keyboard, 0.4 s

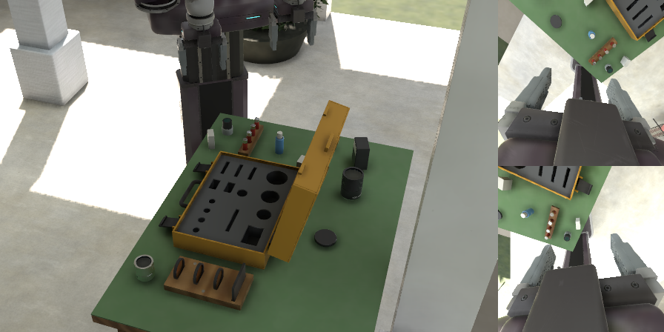R -122 863 1452, 0 100 0, -97 0 -26, 94. L 114 829 1521, 0 100 0, -97 0 -25, 94. Base. Camera 1177, 0 64 77, 100 0 0

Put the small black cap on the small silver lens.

R> d1 L> d1 B 28 116 -12.1
